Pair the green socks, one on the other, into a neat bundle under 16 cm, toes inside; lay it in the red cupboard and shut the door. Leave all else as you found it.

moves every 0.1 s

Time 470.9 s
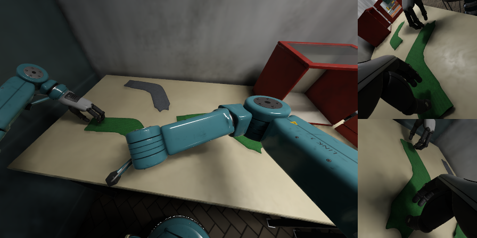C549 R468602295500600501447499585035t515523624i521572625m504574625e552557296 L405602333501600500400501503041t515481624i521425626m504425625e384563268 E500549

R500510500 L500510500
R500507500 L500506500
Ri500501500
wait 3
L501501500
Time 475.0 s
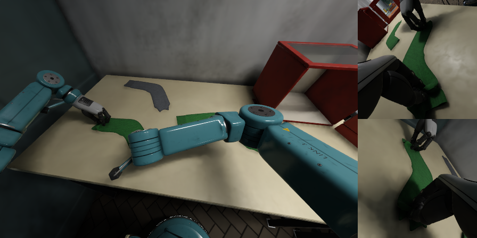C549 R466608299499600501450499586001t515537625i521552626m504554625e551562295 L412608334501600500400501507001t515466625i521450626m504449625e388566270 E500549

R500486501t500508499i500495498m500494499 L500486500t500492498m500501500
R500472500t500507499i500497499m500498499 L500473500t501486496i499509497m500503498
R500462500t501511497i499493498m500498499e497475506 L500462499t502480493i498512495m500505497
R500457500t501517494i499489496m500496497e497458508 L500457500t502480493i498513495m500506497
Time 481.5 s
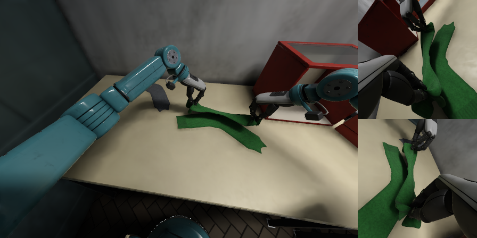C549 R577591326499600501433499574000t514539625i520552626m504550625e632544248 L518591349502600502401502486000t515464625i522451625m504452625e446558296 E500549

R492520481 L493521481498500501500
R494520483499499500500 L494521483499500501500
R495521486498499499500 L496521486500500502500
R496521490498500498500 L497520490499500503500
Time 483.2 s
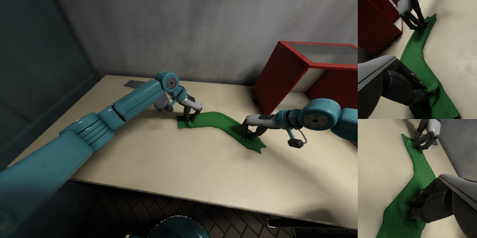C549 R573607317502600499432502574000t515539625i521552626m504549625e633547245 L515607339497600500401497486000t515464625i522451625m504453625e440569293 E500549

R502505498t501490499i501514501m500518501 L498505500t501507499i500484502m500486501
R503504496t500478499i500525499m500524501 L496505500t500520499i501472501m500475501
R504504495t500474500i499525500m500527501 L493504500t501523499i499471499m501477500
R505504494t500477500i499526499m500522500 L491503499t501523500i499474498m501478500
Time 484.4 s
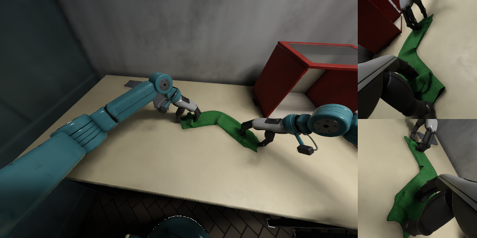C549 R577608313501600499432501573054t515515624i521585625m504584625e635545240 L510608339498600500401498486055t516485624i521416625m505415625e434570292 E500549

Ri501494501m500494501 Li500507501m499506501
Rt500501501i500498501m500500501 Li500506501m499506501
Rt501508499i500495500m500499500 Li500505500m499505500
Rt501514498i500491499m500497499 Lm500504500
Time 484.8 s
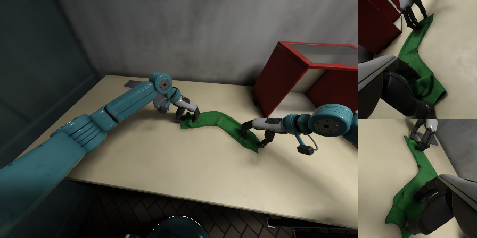C549 R577608313501600499432501573047t515519624i521580625m505581625e635545240 L510608339498600500401498486049t516485624i521422626m504421625e434570292 E500549

Rt501516497i500489499m500495499 Li500503500m500503500
Rt500510499m500495500
Rt500503500 Li500501500
Rt500498501m500498501
Ri500499500m500498501
Rt500497501
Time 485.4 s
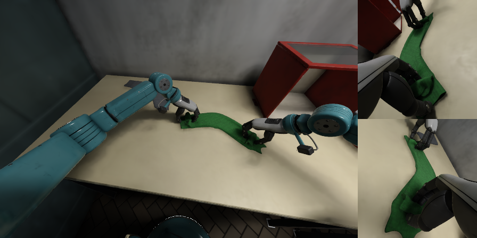C549 R577608313501600499432502574029t516529623i521572624m505575624e635545240 L510608339498600500401498486047t516485624i521423625m504423625e434570292 E500549

Rt499497501 Li500499500m501500500
Rt500498501
R501504499501501501500t500504499i500496500m500498500 L496501500
R501505499502501503500t501511497i499492499m500496499 L492499500i500499500
R500505500502501502500t501513497i499491499m500495500 L486499499
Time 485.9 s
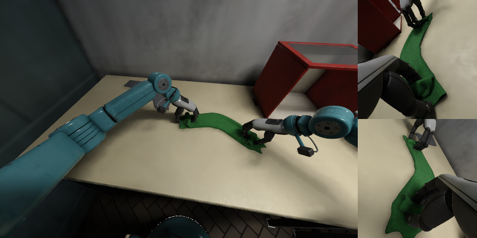C549 R577608313500600501433499574028t516529623i521570625m504573624e635545238 L509607338497600500401497486048t516485624i521422625m505422625e433570292 E500549

R499505502m500496500 L481500498m499500500
R499504503t500506499i500494499m500496500 L478500498
R499504503t500504499i500495499m500497500 L478500497m499500500
R499504503t500504499i500496499m500497500 L478500497
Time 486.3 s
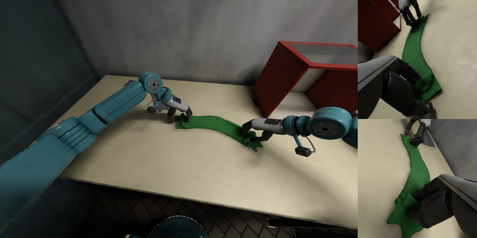C549 R576608314498600503433497574009t516540621i521562623m505566623e635545239 L500607337497600500401497486049t516485624i521421625m504421625e425571290 E500549

R498504503t500504499i500496499m500498500 L477500498
R498504503i500497500m500498501 L476495498
R498503503i500497500 L475487497
R498503503499500500500t500504499m500499501 L473480496
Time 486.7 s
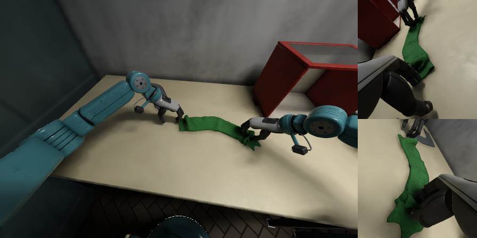C549 R575609315498600502433497574004t516542621i521558623m505562623e634546241 L490604336497600500401497486049t516485624i521421625m504421625e417571288 E500549

R498504504t500505499i500497500m500499501 L472475495
R497504504 L469475491
R497504503t500506499i500497500 L465475487
R497504503t500507498i500496499m500499500 L462477484
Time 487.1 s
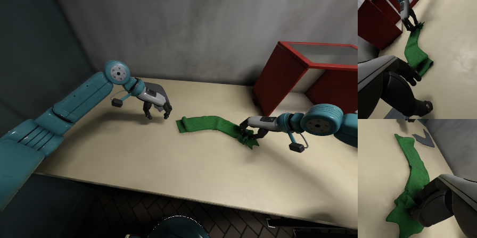C549 R573608317498600502433497574003t516541622i521557623m505560623e634547243 L476594332497600500401497486048t516485624i521422625m504422625e406567284 E500549

R498504503 L462478483
R498505503t500508497 L462479483e468488482
R498505503 L461479482
L461479482
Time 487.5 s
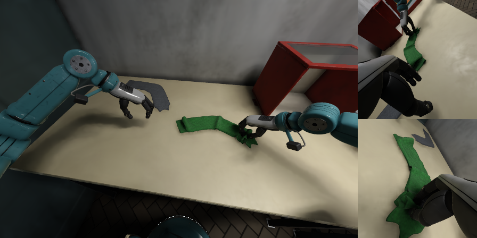C549 R572608318498600502433497574002t516541622i521557623m505560623e633547244 L460584324497600500401497486048t516485624i521422625m504422625e392563276 E500549

R499504501 L463480483
R499497501 L476487489
R498489501 L491495496
R493480504500497500500m500499500
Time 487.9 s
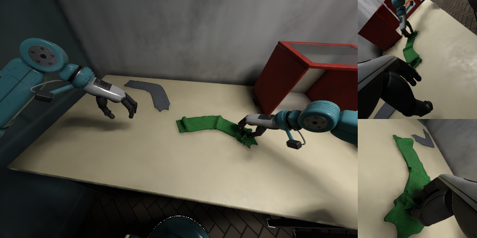C549 R572607318498600502433497574002t516542622i521558623m505560623e633547244 L449578319497600500401497486048t516485624i521422625m504422625e385560270 E500549

R488473506500494500500i500495499
R484471507499492499500e495494517
R484472507499492499500
R489482504500495500500m500498500
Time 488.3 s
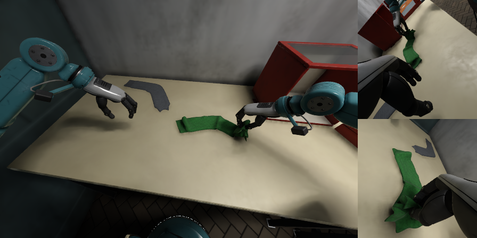C549 R566595321499600501426499567002t516542622i521558624m505560624e632545250 L449578319497600500401497486048t516485624i521422625m504422625e385560270 E500549

Rt501508498
Ri499494498
R500500501t501508497m500498499
Rt501509497i499493498m500497499
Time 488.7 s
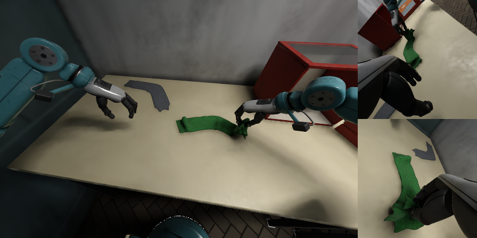C549 R565593321498600501425498566001t516543622i521558624m504560624e631545251 L449578319497600500401497486048t516485624i521422625m504422625e385560270 E500549

hold
hold
Ri500492497m500497499
Rt501510496
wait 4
R488494503500493500500
R476487506500485500500
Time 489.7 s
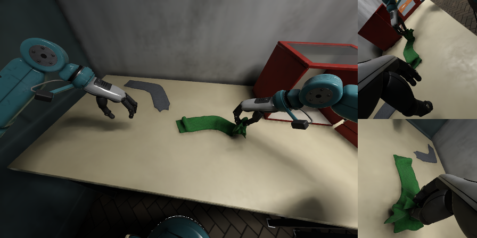C549 R561592322498600501421498561001t516543622i521558625m504559624e630545253 L449578319497600500401497486048t516485624i521422625m504422625e385560270 E500549

R470484508500482500500
R471485508500482500500
R472486507501482500500
R471488507500483500500
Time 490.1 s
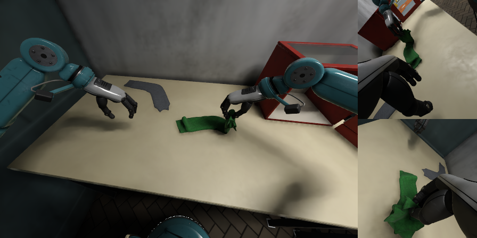C549 R549585325498600501407498538001t516543622i521558625m504559624e624545265 L449578319497600500401497486048t516485624i521422625m504422625e385560270 E500549

R470494508500483500500
R470501509500482499500e475501529
R470509509500482499500e473503528
R469514509500483500500
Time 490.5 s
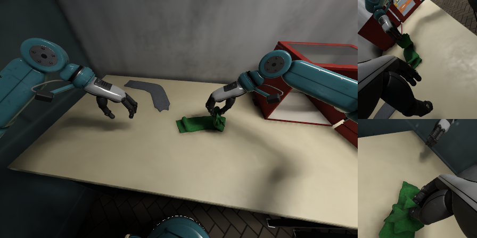C549 R536587329499600500401499513001t516543622i521558625m504559624e613546278 L449579319497600500401497486048t516485624i521422625m504422625e385560270 E500549

R469517509500483500500
R470517509500483499500
R473517508500485499500
R477518507500489500500
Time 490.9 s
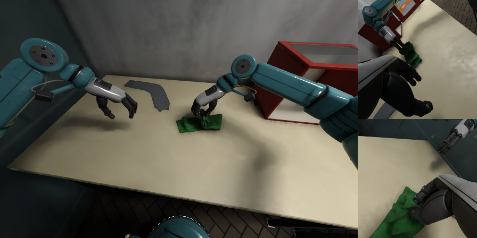C549 R526593332500600500400500492001t516543622i521558625m504559624e599551288 L449579319497600500401497486048t516485624i521422625m504422625e385560270 E500549

R481518507501494500500
R484518506501497500500
R486518505500498500500
R488518505
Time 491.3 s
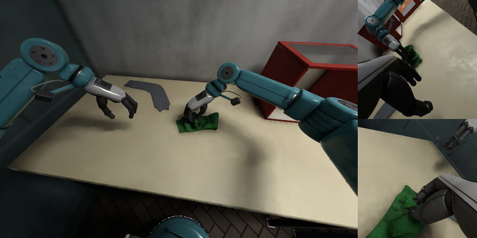C549 R518601334500600500401500485001t516543622i521558625m504559624e591555291 L449579319497600500401497486048t516485624i521422625m504422625e385560270 E500549

R493511503500499500500
hold
R500500500
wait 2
R500499500t500506498i500495498m500500499
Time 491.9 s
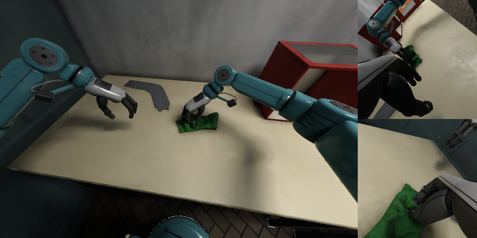C549 R516604335500600500401500484001t516543622i521558625m504559624e589556292 L449579319497600500401497486048t516485624i521422625m504422625e385560270 E500549

R500498500t499490502i500508501m500511502
R498497500t499471502i500523501m500522501
R495496499t499465502i500527501e499494502
R493494499m500518500
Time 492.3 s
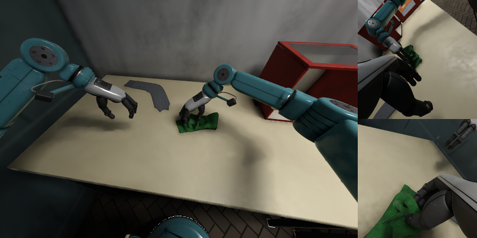C549 R515603335500600500401500484041t515521625i521577626m504577625e589555292 L449579319497600500401497486048t516485624i521422625m504422625e385560270 E500549

R494490499
R501479500
R511470502500501500500
R524475507500506501500
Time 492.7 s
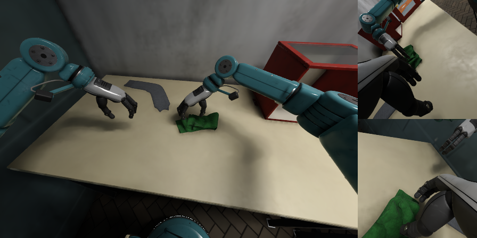C549 R516594335500600500401500484064t515507625i521586626m504586625e590551292 L449578319497600500401497486048t516485624i521422625m504422625e385560270 E500549

R535487510500511503500
R543498513500515505500
R545506512500516505500e533503480
R540512508500511503500
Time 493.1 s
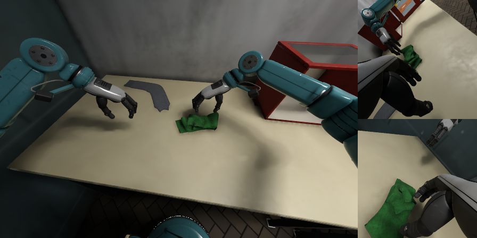C549 R530592339495600500400495501064t515507625i521586626m504587625e602551286 L449578319497600500401497486048t516485624i521422625m504422625e385560270 E500549

R534515504500505501500
R529518501
R524519499
R515513499
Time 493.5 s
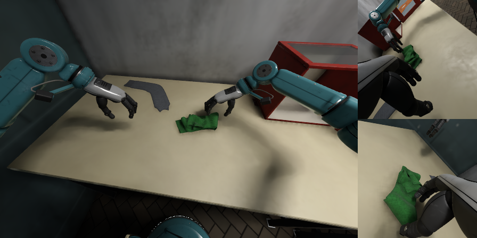C549 R545599341493600501401493508064t515507625i521586626m504587625e608554281 L449579319497600500401497486048t516485624i521422625m504422625e385560270 E500549

hold
hold
hold
hold
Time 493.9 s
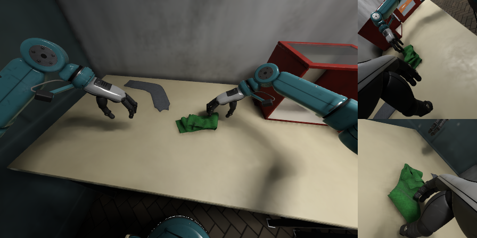C549 R547600341493600501401493508064t515507625i521586626m504587625e609554280 L449579319497600500401497486048t516485624i521422625m504422625e385560270 E500549

R495506499500501500500t500505500i500496500m500495500
R491512498
R492516498i500496500m500495500
R494515499t500504500i500495500m500495500
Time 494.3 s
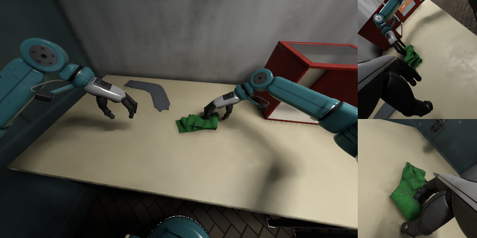C549 R544605340493600501401493509056t515511625i521582626m504582625e608556280 L449579319497600500401497486048t516485624i521422625m504422625e385560270 E500549

R497511500t500504500i500495500m500495500
R498507500i500495500m500495500
R498504500t500504500i500495500m500495500
R498503500t500504500i500494500m500495500
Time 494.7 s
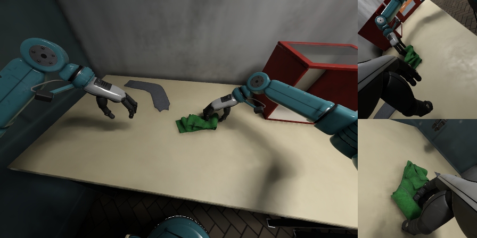C549 R542607340493600501401493509045t515516625i521576626m504576625e607558280 L449579319497600500401497486048t516485624i521422625m504422625e385560270 E500549

R497503500t500504500i500494500m500495500
R497503500t500505500i500494500m500495500
R497503500t500505500i500494500m500495500
R496503500t500505500i500494500m500495500
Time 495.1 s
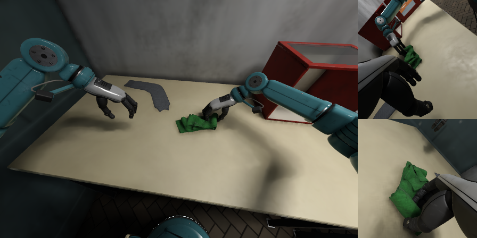C549 R541607340492600501401492509034t515521625i521570626m504570625e606558281 L449579319497600500401497486048t516485624i521422625m504422625e385560270 E500549

R496503500t500505500i500494500m500495500
R496503500t500505500i500494500m500495500
R496504500t500506500i500494500m500495500
R496504500t500506500i500494500m500496501
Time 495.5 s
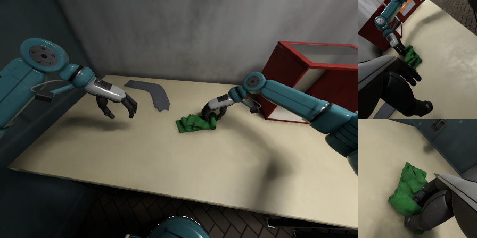C549 R539607341492600501401492509022t515526625i521562626m504563625e605558282 L449579319497600500401497486048t516485624i521422625m504422625e385560270 E500549

R496504500t500506500i500494500m500496501 L500500501
R496504501t500506500i500495500m500496501
R496504500t500507499i500494500m500495500
R497505500t500508499i500495500m500495500
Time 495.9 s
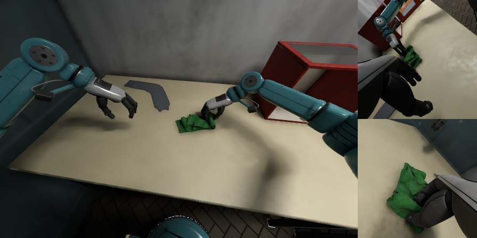C549 R537607341493600501401493509012t515530625i521557626m504557625e604559283 L449579319497600500401497486048t516485624i521422625m504422625e385560270 E500549

Rt500508499i500494500m500495500
R499503500t501503499i500494499m500495500e500497501
R498495499t501502499m500495500
R497484499499499499500i500499499m500494499
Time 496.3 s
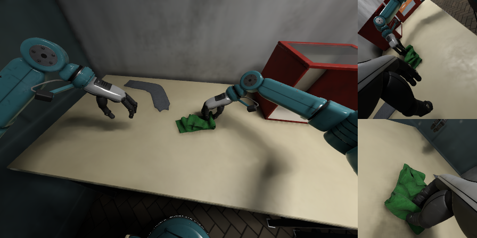C549 R536605340493600501401493509007t515530625i522552626m504552626e604557283 L449578319497600500401497486048t516485624i521422625m504422625e385560270 E500549

R492472498500497499500m500494499
R488467497500496499500t501508498i499497499m500499499
R491479498t501514496i499492497m500498498
R497492499t502520494i499488496m500497497
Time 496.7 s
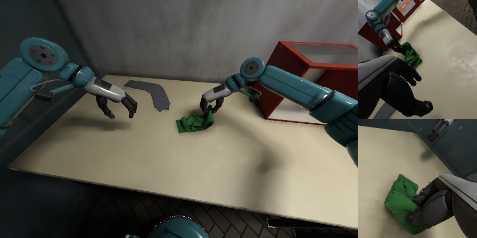C549 R533595340494600500400494505005t515531625i521551625m504551625e603553285 L449578319497600500401497486048t516485624i521422625m504422625e385560270 E500549

hold
R501500500
Rt502519494
hold
Rm501494497
Ri498490495
hold
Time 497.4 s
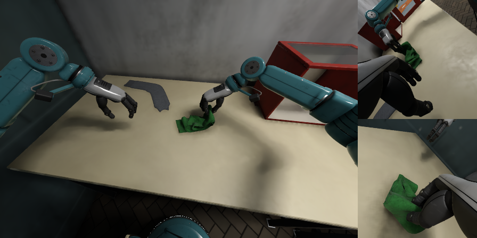C549 R533595340494600500400494505004t515532625i522550625m504551625e603553285 L449578319497600500401497486048t516485624i521422625m504422625e385560270 E500549

Ri498490496
hold
hold
hold
hold
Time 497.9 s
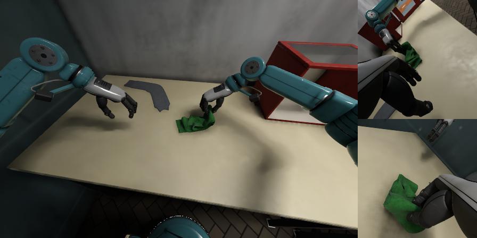C549 R533595340494600500400494505004t514532625i521550625m505551625e603553285 L449578319497600500401497486048t516485624i521422625m504422625e385560270 E500549

hold
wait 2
R487491498501495499500
R473482495501490499500
R466483493500487498500e475488516
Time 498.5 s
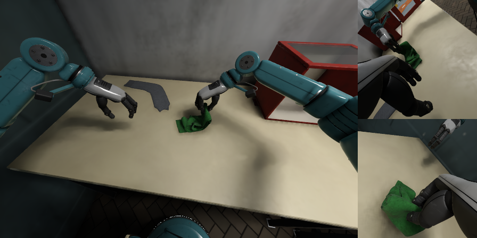C549 R526591338495600501400495496004t515532625i521550625m505551625e599551288 L449578319497600500401497486048t516485624i521422625m504422625e385560270 E500549

R468490493500487498500
R469500493500488498500
R470509493500489498500
R472515494500491498500
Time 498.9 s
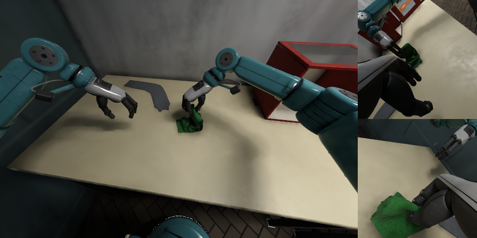C549 R513592335498600500402498479004t515532625i521550625m505551625e588550293 L449579319497600500401497486048t516485624i521422625m504422625e385560270 E500549

R476517495501493498500
R482518496501495499500
R487517497
R493511498
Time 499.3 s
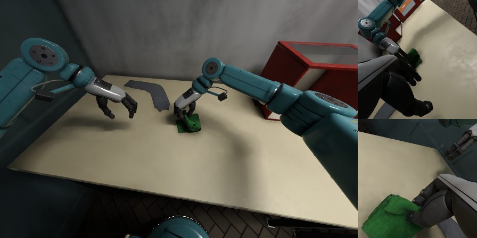C549 R506599334500600501404500473004t515532625i521550625m505551625e580553295 L449579319497600500401497486048t516485624i521422625m504422625e385560270 E500549

hold
hold
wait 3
R498500500
R495500500t501513496i500497498m500500499
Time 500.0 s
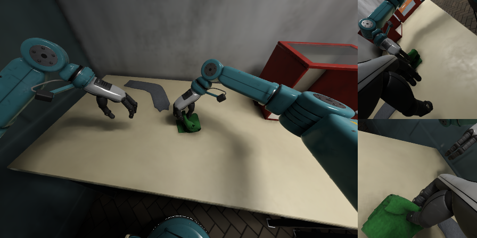C549 R505599334500600501404500473004t515532625i521550626m505551625e580554295 L449579319497600500401497486048t516485624i521422625m504422625e385560270 E500549

R493499499t500501499i500512501m499511500
R492499499t500493500i500518501m499517500
R488499498t500490500i500518499m500516500
R483499497t500490500e488496504
